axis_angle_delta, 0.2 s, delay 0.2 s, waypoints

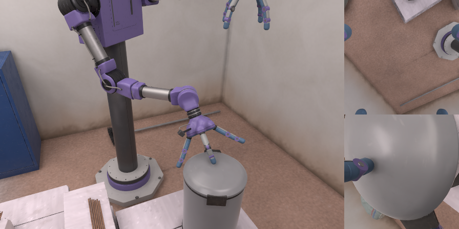R 750 -317 769, 55 -24 -80, -35 81 -48, 121, tips 0 -71 179, 143 0 160, 0 70 179, -143 0 160. L 737 12 1256, 0 0 -100, -43 -90 0, 195, tips 0 110 179, 110 0 179, 0 -110 179, -110 0 179. Camera 990 -1101 1447, -41 76 -51, 88 47 -1

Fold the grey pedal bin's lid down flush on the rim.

right position: -0.8 1.5 1.3; rotation: 0.69 0.69 -0.19 1.5; gripper: 19.5; thumb: 0.0 -4.3 -0.2; index: 0.3 0.0 -0.3; middle: 0.0 3.6 0.0; ring: -0.4 0.0 -0.4
left position: 0.0 0.0 0.0
